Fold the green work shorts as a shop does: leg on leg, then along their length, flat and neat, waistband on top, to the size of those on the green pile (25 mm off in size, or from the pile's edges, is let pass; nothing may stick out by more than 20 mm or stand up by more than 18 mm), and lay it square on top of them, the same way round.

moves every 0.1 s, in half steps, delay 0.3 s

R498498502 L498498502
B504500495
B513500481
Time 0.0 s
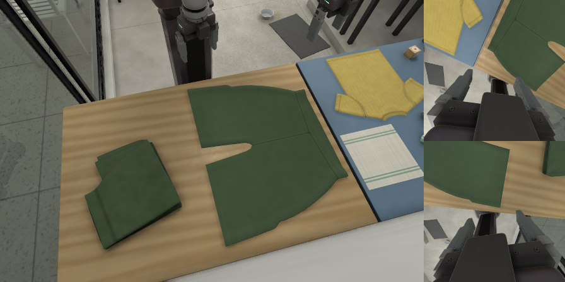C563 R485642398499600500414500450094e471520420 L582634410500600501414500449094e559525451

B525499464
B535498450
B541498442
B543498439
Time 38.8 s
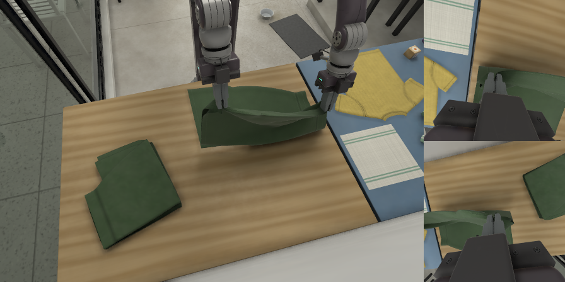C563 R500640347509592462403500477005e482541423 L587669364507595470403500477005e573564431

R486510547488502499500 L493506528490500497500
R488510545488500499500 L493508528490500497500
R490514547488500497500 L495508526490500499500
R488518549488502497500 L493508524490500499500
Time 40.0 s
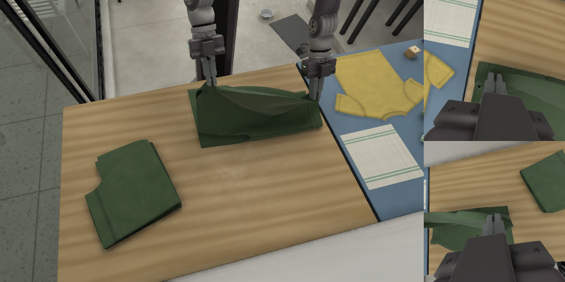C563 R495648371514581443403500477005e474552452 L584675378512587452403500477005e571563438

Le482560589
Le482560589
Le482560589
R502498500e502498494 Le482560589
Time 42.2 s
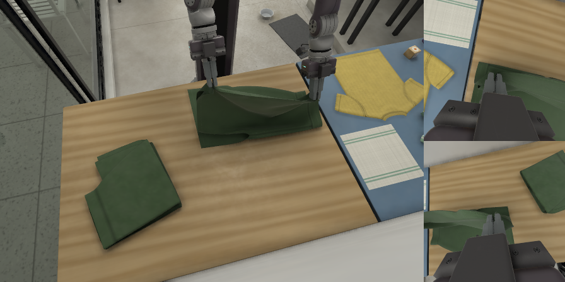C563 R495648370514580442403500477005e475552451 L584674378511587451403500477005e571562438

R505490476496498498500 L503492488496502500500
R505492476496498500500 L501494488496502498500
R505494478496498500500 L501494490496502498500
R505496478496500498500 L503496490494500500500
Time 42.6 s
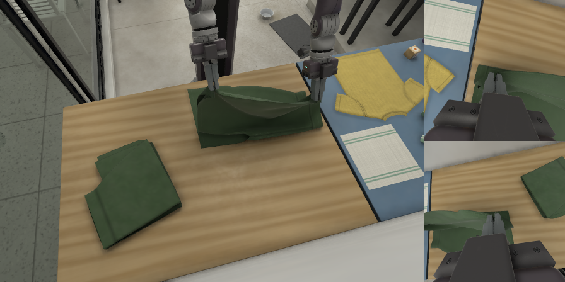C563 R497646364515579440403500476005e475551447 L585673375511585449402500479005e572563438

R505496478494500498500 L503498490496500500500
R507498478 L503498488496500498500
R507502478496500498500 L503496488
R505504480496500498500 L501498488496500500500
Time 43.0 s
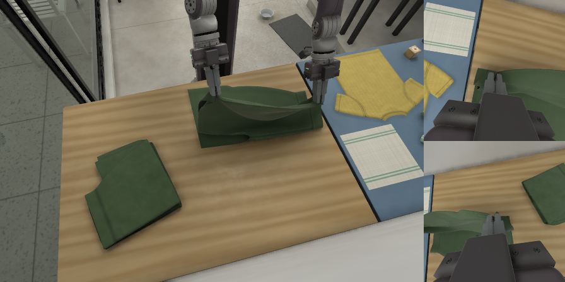C563 R498645359516577439403500475005e476553444 L585673372511583446402499479005e572564438

R503502482496500500500 L501500490
R503502486496500500500 L502500494
R503502490 L502498496498500498500
R502502494498500498500 L502498496
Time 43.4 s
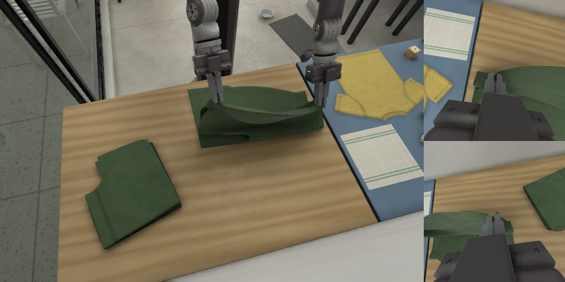C563 R499646353517575437403500475005e477557441 L586673369511582444402499479005e572565437

hold
hold
hold
hold
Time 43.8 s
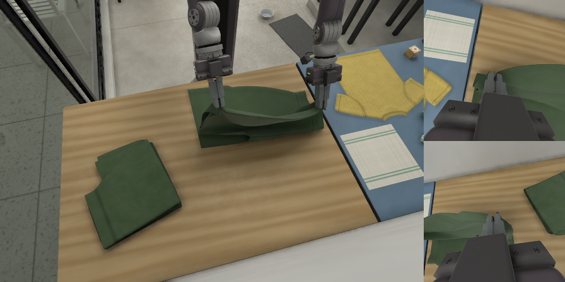C563 R500647351517574435403500475005e477558440 L586673367512581443402500479005e572566436

hold
L500496504
hold
R498496504
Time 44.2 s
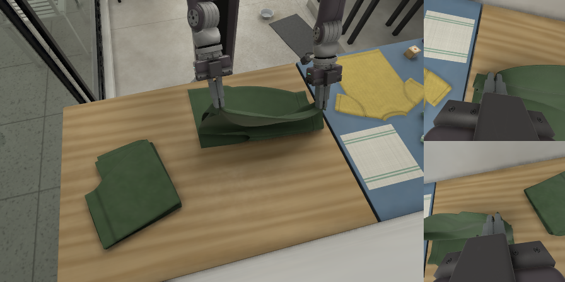C563 R500647351517574435403500475005e477558440 L586673367512581443402500479005e572566436

L500498502
hold
R500498502
hold
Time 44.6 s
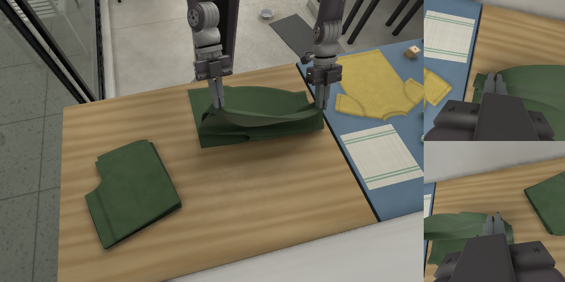C563 R500647351517574435403500475005e477558440 L587673368512581443402500480005e572566437

hold
hold
hold
R500494500 L500496500
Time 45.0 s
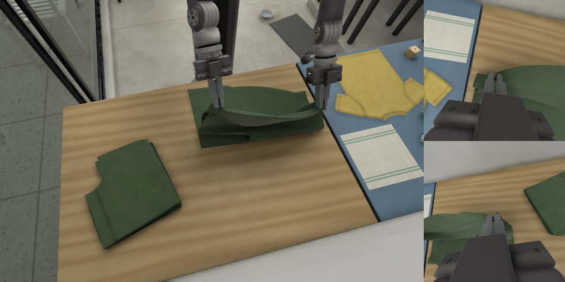C563 R500647351517574435403500475005e477558440 L587673368512581443402500480005e572566437

R500490498 L502494498
R502486496498500500500 L502490496
R504480492 L502488494
R503478490 L502486492
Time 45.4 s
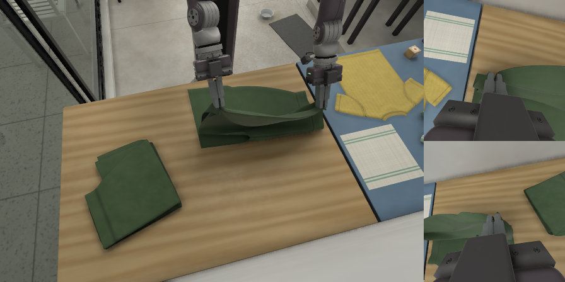C563 R500646350517574435403500475005e477557439 L587672367512581443402500480005e572566437

R502480492498500500500 L502486492
R501478490 L502488492
R501478490498500500500 L502488494
R504480492 L502486494
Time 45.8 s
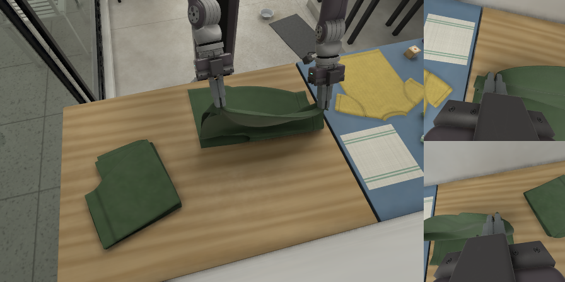C563 R500643348517573434403500475005e477555438 L587670365512581443402500480005e572565436

R504482492498500500500 L502486492498500500500
R502484494 L502488494
R500488496498500498500 L502492498
L500494500
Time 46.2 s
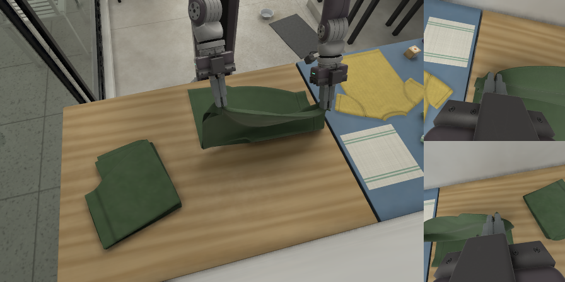C563 R501639345517573433403499475005e478552437 L588668363512581443402500479005e572564436

hold
hold
L500498502
hold
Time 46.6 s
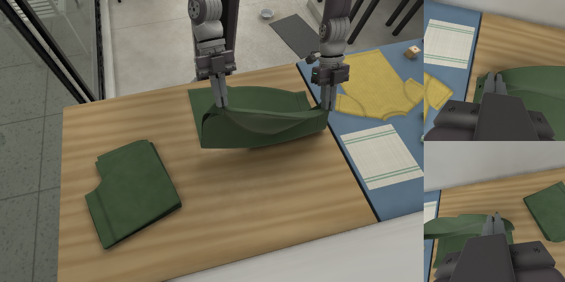C563 R501637344518572433403500475005e478551436 L588667362512581443402500480005e572563436

hold
hold
hold
hold
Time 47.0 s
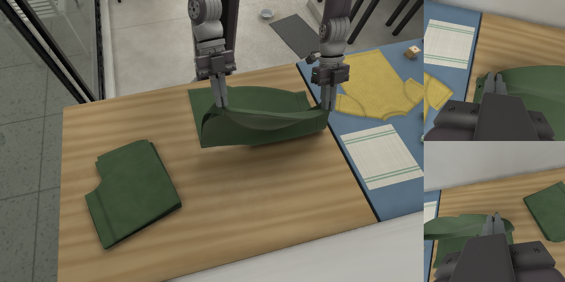C563 R501637344517572433403500475005e478551436 L588667362512581443402500480005e572564436

hold
hold
hold
hold
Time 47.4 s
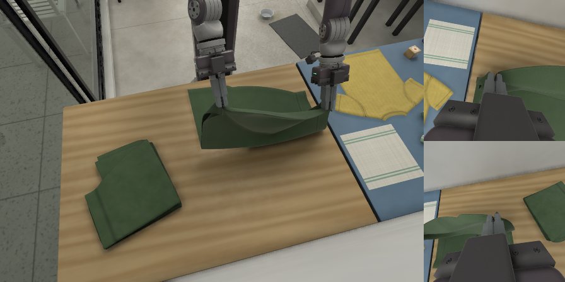C563 R501637344517572433403500475005e478551436 L588667362512581443402500480005e572564436

hold
hold
hold
hold
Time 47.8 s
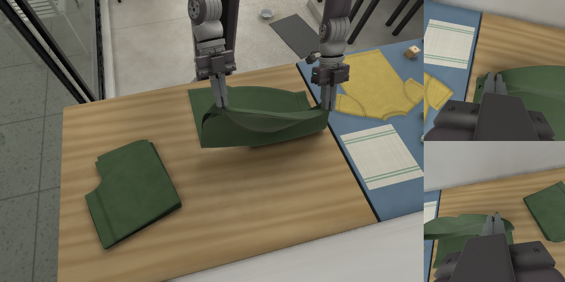C563 R501637344517572433403500475005e478551436 L588667362512581443402500480005e572564436

hold
hold
hold
hold
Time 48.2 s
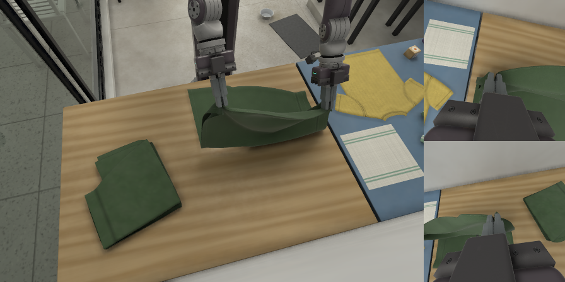C563 R501637344517572433403500475005e478551436 L588667362512581443402500480005e572564436

hold
hold
hold
hold
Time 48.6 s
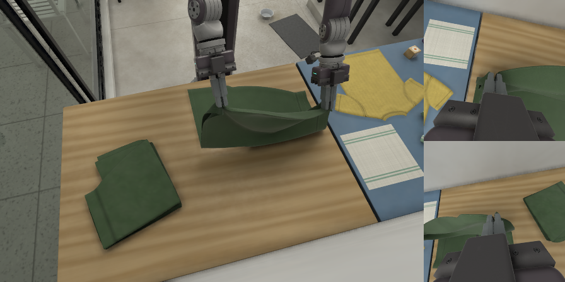C563 R501637344517572433403500475005e478551436 L588667362512581443402500480005e572564436

R500502504 L500500504
R500506506 L500502504
R498508506 L498506506
R498510506498500500500 L498506506498498498500
R498512508 L498508506
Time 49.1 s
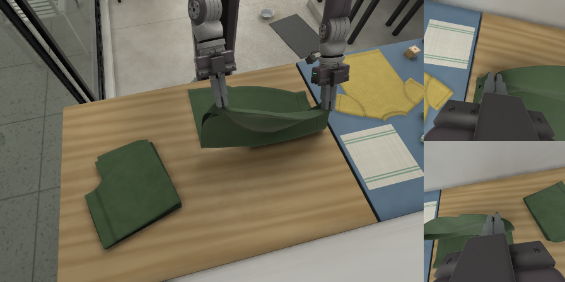C563 R501638345517572433403500475005e478552437 L588667362512581443402500480005e572564436

R499514510 L498508506
R497518510 L499512510
R497522512498500500500 L499514512498500500500
R497522516496500498500 L497514512
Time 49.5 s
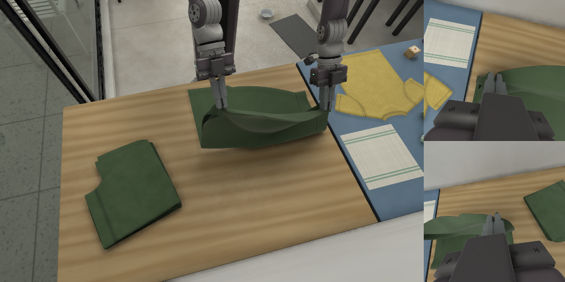C563 R501642346517572432403500475005e478557438 L588670363513580442402500479005e572565436

R497522518 L497512512498500498500
R499518518498500498500 L499508512
R497514516e498510504 L499506510498500500500
R495512514496500500500e500500498 L498504508
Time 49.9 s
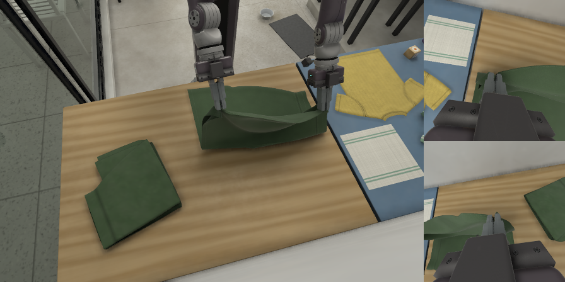C563 R500647349518570431403500475005e476563442 L587673366513580441402500479005e572567436

R495512514 L497506510498500500500
R493518522496502500500 L497508514496500498500
R494522530496502500500 L497510516494500498500
R492522532494500498500 L497510518
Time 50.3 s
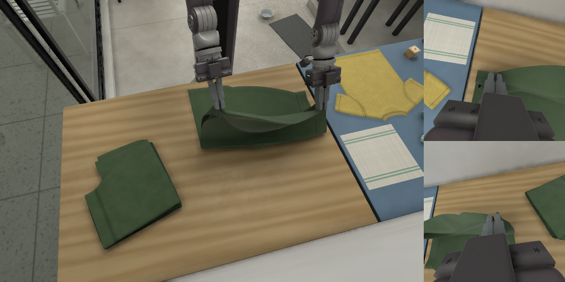C563 R500650351519569430403500475005e476564443 L587675367513579440402500479005e572568436

R492522532494500498500 L497510518496500500500
R492524530496500498500 L495512518496500498500
R492524530496500500500 L495512518496500498500
R492524530494500500500 L497512518496500500500
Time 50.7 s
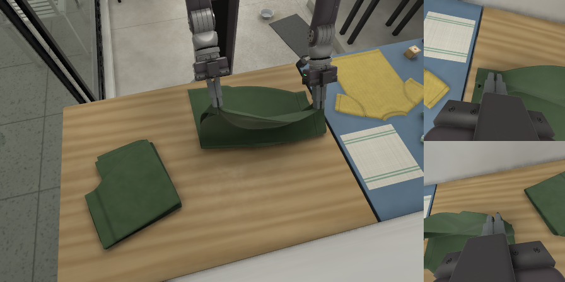C563 R498656358518566427403500475005e476564444 L586678371513577437402500479005e572570437

R493524528494500498500 L497510518496500500500
R494524530496500498500 L497510516496500498500
R492524530496500498500 L495512516496500498500
R491524528494500498500 L495512518
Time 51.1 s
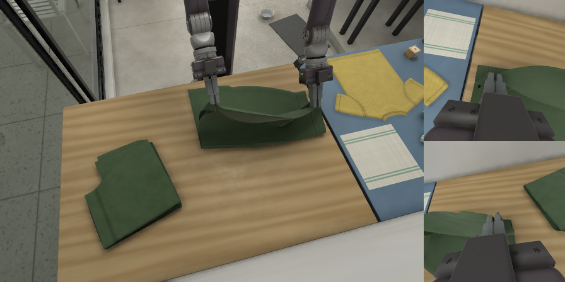C563 R497661364519563425403500475005e477565443 L585681374514575435402500479005e572572437

R493524528494500498500 L497512516496500498500
R494524530 L497512516496500498500
R494524530496500500500 L497512518496500500500
R492526530494500500500 L495512518496500500500
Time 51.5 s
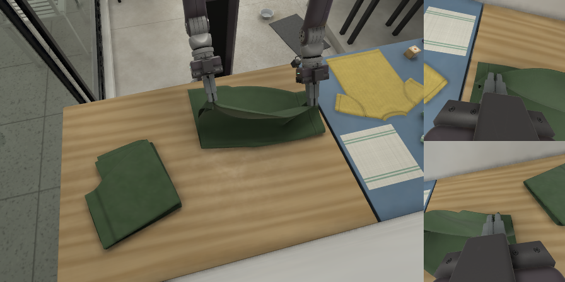C563 R495666370520560423403500475005e477568442 L584683377514573433402500479005e572575438

R491524528494500498500 L495512518496500498500
R491524528494500498500 L497510516496500498500
R493524528494500498500 L497510516496500500500
R494524530494500498500 L497512518496500500500
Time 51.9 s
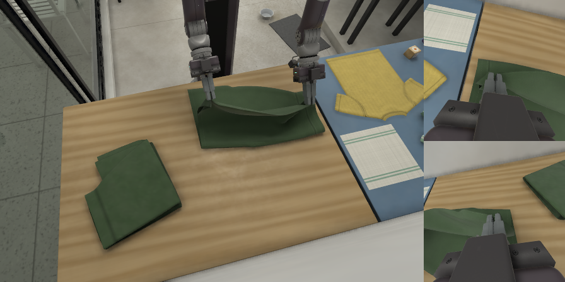C563 R494672376520557421403499475005e478573440 L583686381515571431402500479005e571578438

R494524530 L497512518496500498500
R492524530496498500500 L495512516496500498500
R491524528494498498500 L495512516496500498500
R493524526494500498500 L497512516496500500500
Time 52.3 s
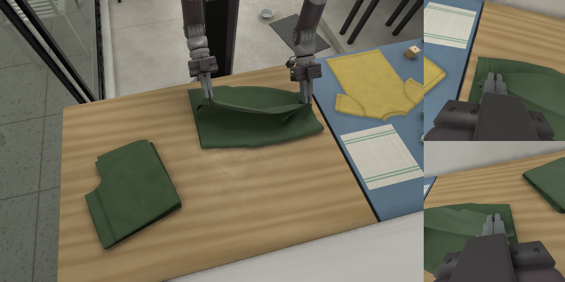C563 R492679383521554418403500475005e478579439 L583690385515569429402500480005e571581438

R495520524 L497510514496500500500
R495518524496500500500e517530447 L497508514
R495516522496500498500e515532447 L497508514496500498500
R495516518496500498500 L499508510
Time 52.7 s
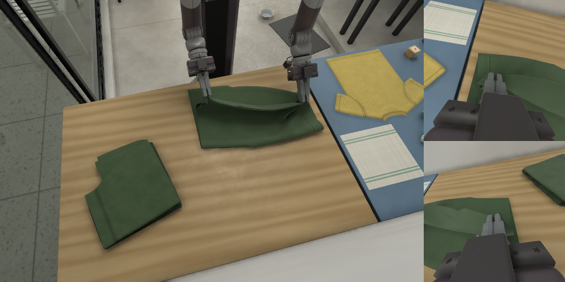C563 R491683388522551417403500474005e478585438 L582692388515567427402500480005e571585439

R495512516 L497506510
R495510516498500500500 L497502510498500500500
R497508512498500500500 L499504510
R499506510498500500500 L500504506
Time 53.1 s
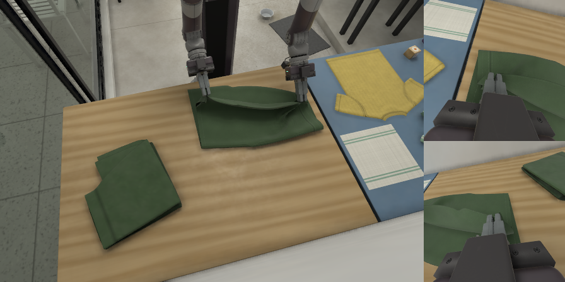C563 R490687392522548415403500474005e480591432 L581694390516565426402500480005e571588439

R498504506
R498502504
L498498502
hold
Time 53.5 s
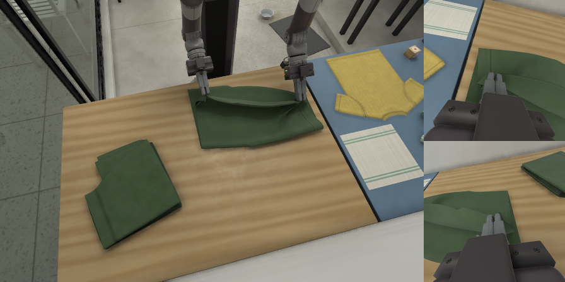C563 R490689395522547415403499474005e480594432 L581696391516565425402500480005e571589440

hold
R500498502
L500498502498500500500
R498500504498500498500 L500498504
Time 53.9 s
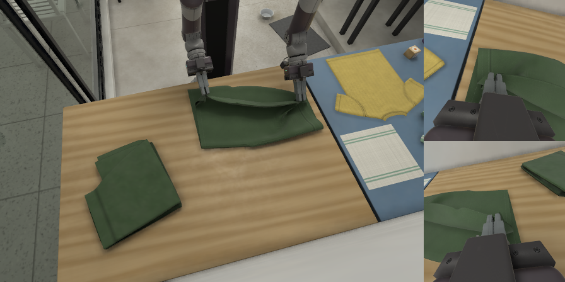C563 R489689395522547415403499474005e480594432 L581696391516565425402500480005e571589440

R498502508 L498500506
R497504510498500500500 L498502506498500498500
R497508512496498500500 L498502508
R497510516496498498500e498526494 L499502510496498500500
R495510518496500498500 L499502510496498500500
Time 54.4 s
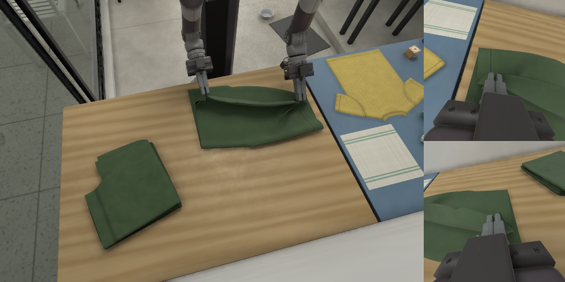C563 R489690396523546414403500474005e480596433 L581696392516564424402500480005e571590440

R495512518496500498500 L497504510496500498500
R495512518494500498500 L497506512496500498500
R495512520494500498500 L499506512496500498500
R495514520496498498500 L499504510496500500500
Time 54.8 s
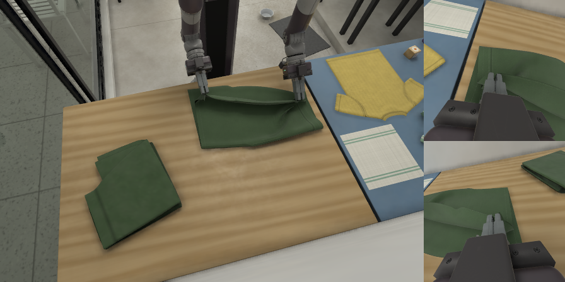C563 R488692399524544413404500474005e480601433 L581697393517562423402500479005e570592440

R495514518496498498500 L497504510496500500500
R495514518494500498500 L497506512496500498500
R497514518494500498500 L499506512496500498500
R495514518494500498500 L499506510496500500500
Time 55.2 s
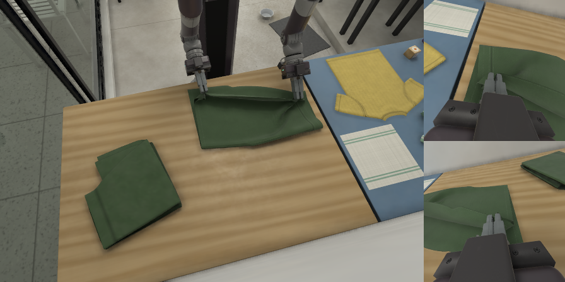C563 R487696403525539412404500473005e478608435 L580699396517559421402500479005e570595441

R495512518 L499506510496500500500
R497510516496500500500 L498506508496500498500
R497508512 L498504506
R496504508498500498500 L498502506
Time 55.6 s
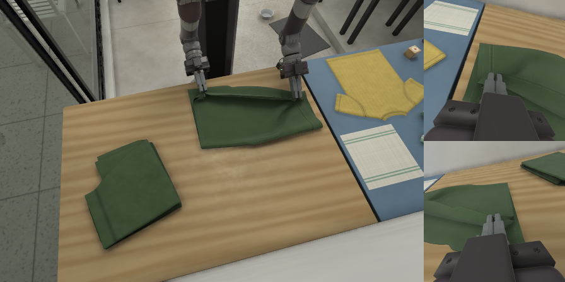C563 R487699407525535410404501473005e478614438 L580700398517557419402500479005e570598442

R498502506
hold
hold
hold
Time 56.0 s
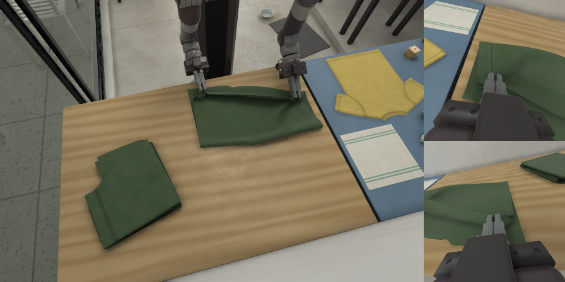C563 R486701409526534409404501473005e477617439 L579701399517556419402500479005e570600442

R498498502500500502509 L500498502498500500510
R498498502500502502523 L500498502498500500523
R498498504
R500498504500500502509 L500496502500500500509
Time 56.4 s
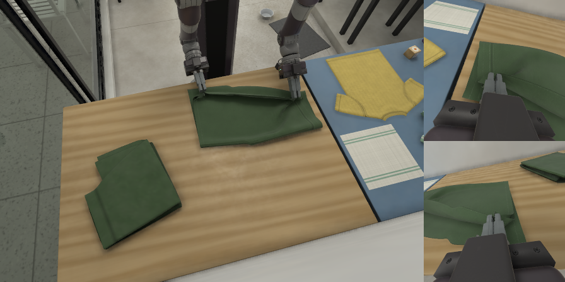C563 R486701409525534409404500473027e477617439 L579701399517555418402500479028e570600442

R498498506502500502500 L498496504502500500500
R497496510504500502510 L496496508502500500510
R497494512504500502500 L497492512502502502500
R499492512504500500500 L497490514
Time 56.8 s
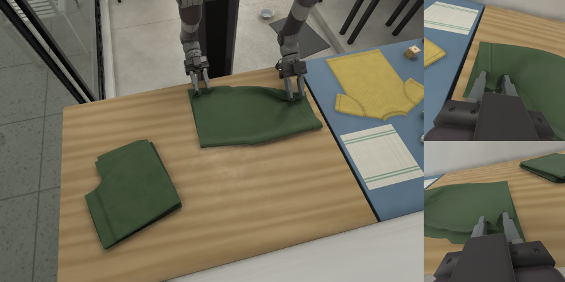C563 R486701410525535410404499473047e479616439 L579701399517556419402500479047e570600442

R499492512508500502500 L497492516504500500500
R497492512510500503500e503480486 L497490516508500502500
R497490512510500503500 L497488516508500502500
R497488512510500503503 L497486516508500502503
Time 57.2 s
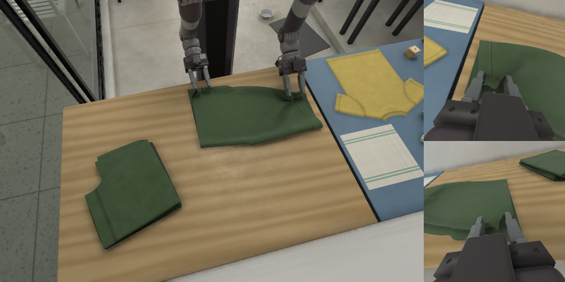C563 R486699412524539411404499473047e479613439 L579699402516558420402500480047e570597443

R497486512510500503500 L495486518508500502500
R497484510510500501500 L495482516506500502500
R499484510512500501500 L497482514508500502500
R498482508512500503500 L497482512508500502500
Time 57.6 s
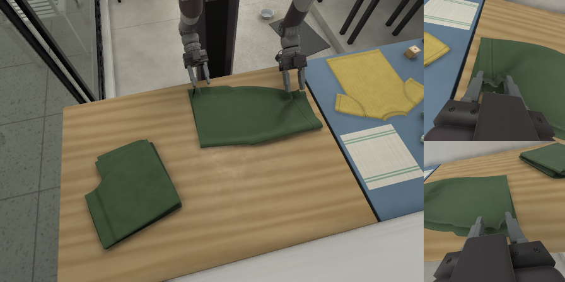C563 R485697414523547415404499473050e480607436 L578697405515563424402500480050e570591443

R498480506510500503500 L499480510508500502500
R498480506510500503500 L498480508508500502500
R500482504514500505503 L498480506512500501503
R500482502518500505500 L498480504516500503500
